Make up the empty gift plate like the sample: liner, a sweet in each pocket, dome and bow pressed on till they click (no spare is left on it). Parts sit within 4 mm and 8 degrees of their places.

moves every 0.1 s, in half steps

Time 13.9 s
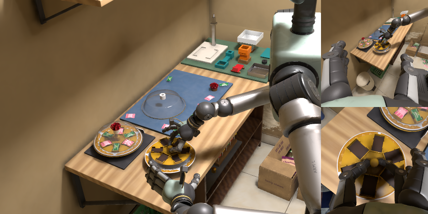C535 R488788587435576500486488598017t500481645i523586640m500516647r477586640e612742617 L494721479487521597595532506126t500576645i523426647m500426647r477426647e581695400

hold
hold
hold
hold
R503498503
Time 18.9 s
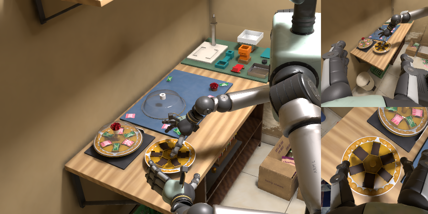C535 R488780588435576500486488598123t500429645i523602629m500570647r477602629e612742616 L494721479487521597595532506126t500576645i523426647m500426647r477426647e581696400

R527468549510506496500t500509500m500491500
R543474580519508491500t500510500m500490500
R552480602526510487500t500509500m500490500e509468582
R553486609530512482500t500507500m500489500e493454603
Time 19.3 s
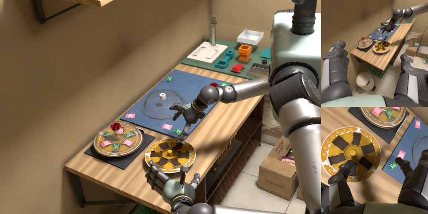C535 R497775606441579516490474596100t500440646i523602629m500557647r477602629e615738627 L494721479487521597595532506126t500576645i523426647m500426647r477426647e581696400

R553492612532514475500t500506500m500489500e481446603
R556496612532516470500t500506500m500489500e478448587
R556496615532516467500t500507499m500489495e486462560
R556498612528514465500t500508499m500489491e498480530
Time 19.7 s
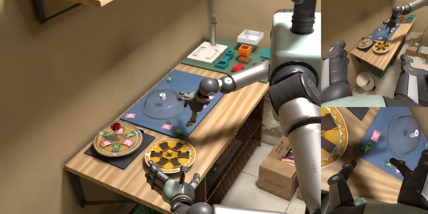C535 R509775631463584540492454588078t500447645i523602629m500542644r477602629e612727646 L494721479487521597595532506126t500576645i523426647m500426647r477426647e580696399

R558502613521514464500t500508499m500489487e508496503
R556506612514514462500t500508497m500490488e515510483
R555510611507512463500t500509494m500490492
R556512612500510467500t500509491m500491497
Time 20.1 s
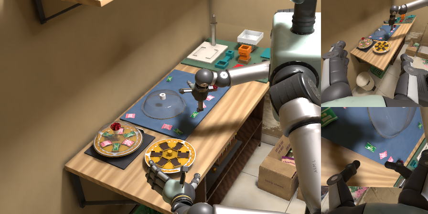C535 R522776656490586550487449585054t500457642i523602629m500529631r477602629e616729643 L494721479487521597595532506126t500576645i523426647m500426647r477426647e581695400

R556514615492508471500t500510488m500497499
R557516616487506477500t500510489m500497500
R558518613482504484500t500509493m500498500
R559520615478504491500t500508497
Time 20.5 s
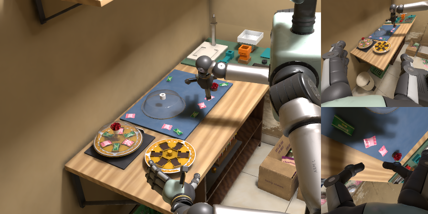C535 R534780681505592539483462591038t500469629i523602629m500525631r477602629e616737629 L494720479486521597595532506126t500576645i523426647m500426647r477426647e581695400

R559524615475504496500t500498503m500498499
R559528615474502502500t500496503i500496503m500495498r500496503
R558530613474500505500t500503500i500501500m500500501r500501500
R556530612476500506500m500501501
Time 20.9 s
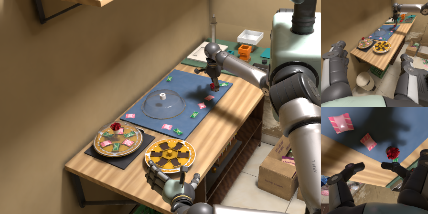C535 R547786706504598520485481597035t500470631i523601630m500523630r477601630e601740622 L494721479486521597595532506126t500576645i523426647m500426647r477426647e581695400

R558532613477500508500
R555536608480500508500
R550538596487502507500
R541538582493502504500
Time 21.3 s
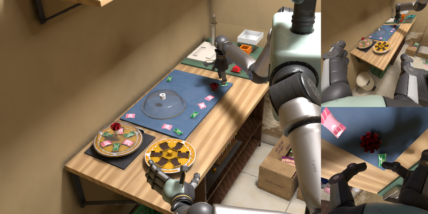C535 R557793725500600507486493599033t500473629i523602629m500524631r477602629e590732637 L494720479487521597595532506126t500576645i523426647m500426647r477426647e581695400

R527534552497500503500
R512526524
R504516507
hold
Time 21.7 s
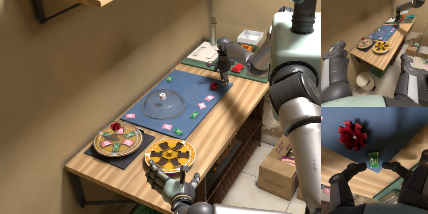C535 R561800733499600505486495599033t500473629i523602629m500524631r477602629e589726645 L494720479487521597595532506126t500576645i523426647m500426647r477426647e581695400

R501498499
R501498499500500500500
hold
hold
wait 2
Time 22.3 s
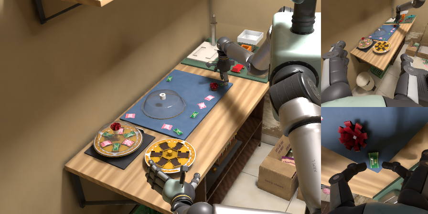C535 R561800733499600505486495599033t500473629i523602629m500524631r477602629e589726645 L494720479487521597595532506126t500576645i523426647m500426647r477426647e581695400

R500498497
hold
hold
hold
R503512500
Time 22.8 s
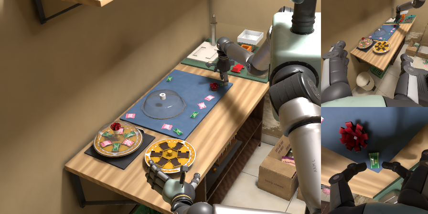C535 R561800733499600505486495599033t500473629i523602629m500524631r477602629e589727645 L494720479487521597595532506126t500576645i523426647m500426647r477426647e581695399

R504522502
R503524500
R503518500500498500500
hold
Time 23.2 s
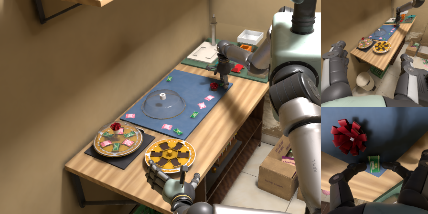C535 R561805733499600505485495599033t500473629i523602629m500524631r477602629e589725647 L494720479487521597595532506126t500576645i523426647m500426647r477426647e581695400

R501502499
hold
R501498499t500503500m500496500
Rt500504500m500495500
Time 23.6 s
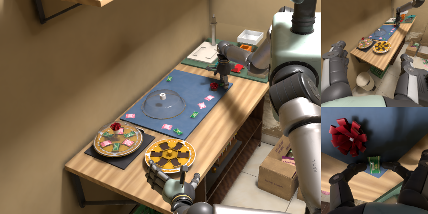C535 R561805733499600505485495599032t500474630i523602629m500523631r477602629e589725647 L494720479487521597595532506126t500576645i523426647m500426647r477426647e581695400

Rm500495500
Rt500504499m500495500
Rt500504499m500495500
Rm500495500
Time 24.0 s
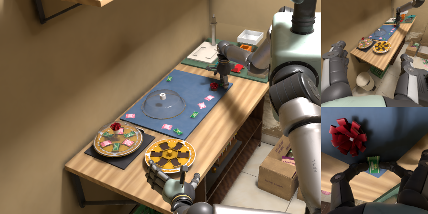C535 R561805733499600505485495599022t500478629i523602629m500518631r477602629e589725647 L494720479487521597595532506126t500576645i523426647m500426647r477426647e581695400

Rt500500499i500499501m500498499r500499501
Ri500496504m500498498r500496504
Ri500494505r500494505
Rt500502499i500494505m500496499r500494505
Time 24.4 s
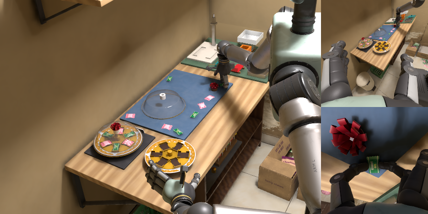C535 R561805733499600505485495599021t500478628i523600632m500516630r477600632e589725647 L494720479487521597595532506126t500576645i523426647m500426647r477426647e581695400

hold
Ri500496503r500496503
hold
R501492499
R501476499t500502500i500497502r500497502
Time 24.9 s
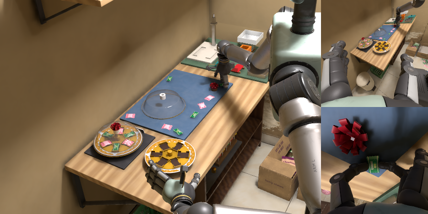C535 R561804733499600505485495599021t500478629i523594636m500516631r477594636e589726646 L494720479487521597595532506126t500576645i523426647m500426647r477426647e581695399

R495456489500498500500
R483442464500496500500
R469444435500490500500
R457458411500484500500
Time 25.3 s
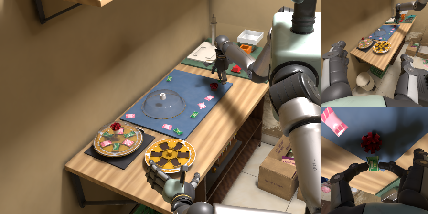C535 R556792723499600505480494598021t500478629i523592638m500516631r477592638e589732638 L494720479487521597595532506126t500576645i523426647m500426647r477426647e581695400

R449474397500482500500
R448486392499482499500
R449492391499480499500
R449498394500480500500
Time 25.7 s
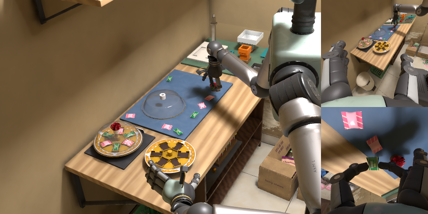C535 R544789699499600506466494594021t500478629i523592638m500516631r477592638e590740621 L494721479487521597595532506126t500576645i523426647m500426647r477426647e581695400

R449500394499480501500
R449500394497482500500
R448500392497482500500
R451500395500480500500
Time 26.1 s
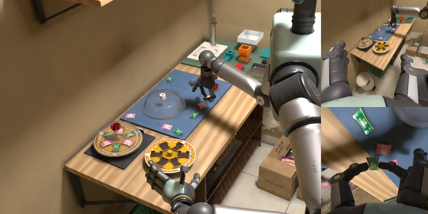C535 R532789676498600505453495588021t500478629i523592638m500516631r477592638e593743608 L494721479487521597595532506126t500576645i523426647m500426647r477426647e581695400

R449502394500480500500
R451500395497482500500
R451500398497482500500e500504467
R449500397499480501500
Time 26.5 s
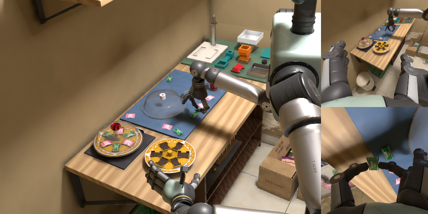C535 R521789652498600505440495580021t500478629i523592638m500516631r477592638e595745600 L494721479487521597595532506126t500576645i523426647m500426647r477426647e581696400

R449500397499480501500
R449500397499482501500
R451500395499482501500
R451500398500482500500
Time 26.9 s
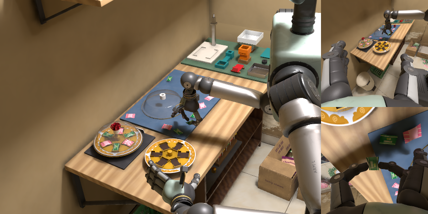C535 R509789629497600504429495571021t500478629i523592638m500516631r477592638e595745597 L494721479487521597595532506126t500576645i523426647m500426647r477426647e581696399

R449502397500482500500
R449504397499480501500
R453506404499482501500
R460508414499488501500
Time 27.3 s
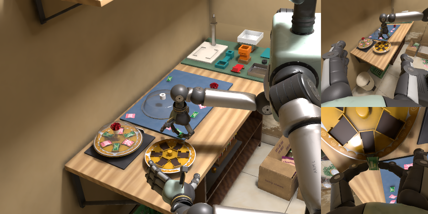C535 R498791607496600504421494560021t500478629i523592638m500516631r477592638e590744597 L494721479487521597595532506126t500576645i523426647m500426647r477426647e581696400

R471510437499494501500
R483512461
R493510481
R497506494
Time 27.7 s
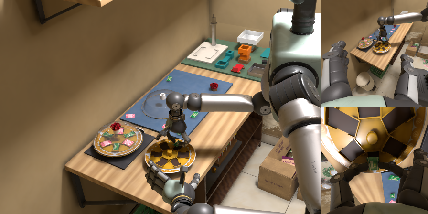C535 R494793599496600504420494559021t500478629i523592638m500516631r477592638e587744596 L494721479487521597595532506126t500576645i523426647m500426647r477426647e581696400

hold
hold
hold
R504498502
R504500502
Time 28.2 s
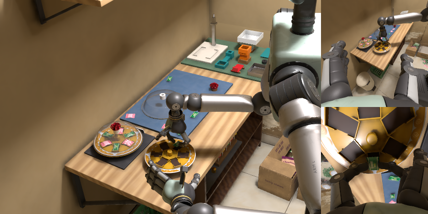C535 R494793599496600503420494559021t500478629i523592638m500516631r477592638e586744596 L494721479487521597595532506126t500576645i523426647m500426647r477426647e581696400

R501510501
R500518503
R500520503
R500516503m500498499
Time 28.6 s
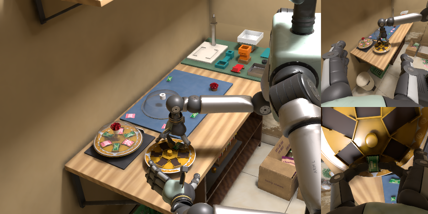C535 R494797599496600503420495559021t500478629i523592638m500516631r477592638e586744596 L494721479487521597595532506126t500576645i523426647m500426647r477426647e581696400

R501508501t500501500m500499500
R501502501t500499500m500501500
hold
Rt500498500m500501500
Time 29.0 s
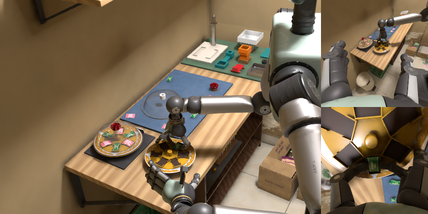C535 R493798599496600503420494559022t500477629i523592638m500516631r477592638e586744596 L494721479487521597595532506126t500576645i523426647m500426647r477426647e581696400

Rt500498500i500502499m500503500r500502499
Rt500496500i500506495m500507500r500506495
Rt500497500i500508494r500508494
Rt500499500i500507494r500507494
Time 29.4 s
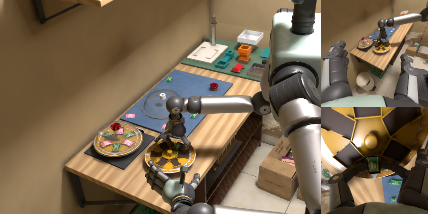C535 R493798599496600503420494559031t500474629i523598633m500522631r477598633e586744596 L494721479487521597595532506126t500576645i523426647m500426647r477426647e581696400

Ri500505496r500505496
Ri500503497r500503497
hold
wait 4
R503500503
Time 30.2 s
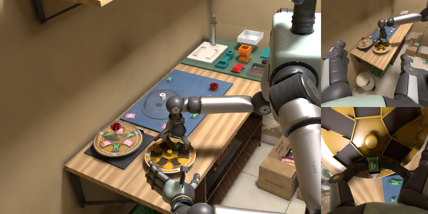C535 R493798599496600503420494559032t500474629i523602629m500523631r477602629e586744596 L494721479487521597595532506126t500576645i523426647m500426647r477426647e581696400

hold
hold
hold
R506500503500498500500
R508502506500496500500t500502500m500498500
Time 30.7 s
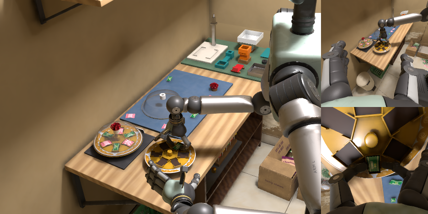C535 R494798599496600503419494558032t500474629i523602629m500523631r477602629e587744596 L494721479487521597595532506126t500576645i523426647m500426647r477426647e581696400

Rt500505500m500495500
Rt500505500m500495500
Rt500504500m500495500
Rt500503500m500495500
Rt500498500m500499500
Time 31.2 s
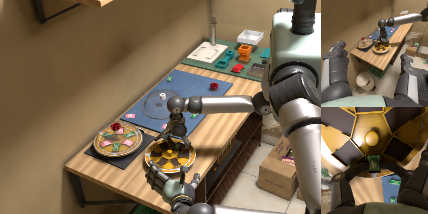C535 R494798600496600503419494558022t500479630i523602629m500518631r477602629e587744596 L494721479487521597595532506126t500576645i523426647m500426647r477426647e581696400

Rt500500499i500498502m500497498r500498502
Ri500496504r500496504
Rt500502499i500495504m500496499r500495504
Ri500494505r500494505
hold
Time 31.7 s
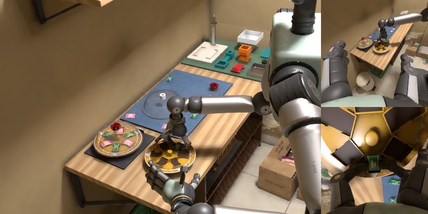C535 R494798600496600503419494558021t500478629i523597634m500517631r477597634e587744596 L494721479487521597595532506126t500576645i523426647m500426647r477426647e581696400

Ri500495504r500495504
hold
Ri500498501r500498501
R501494501
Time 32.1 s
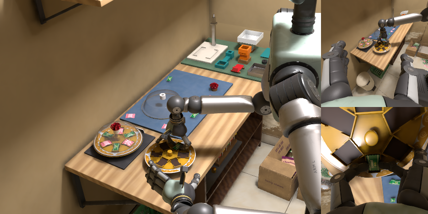C535 R494798600496600503419494558021t500478629i523592637m500517631r477592637e587744596 L494721479487521597595532506126t500576645i523426647m500426647r477426647e581696400

R501488501
R501488501t500503499i500499501r500499501
hold
hold
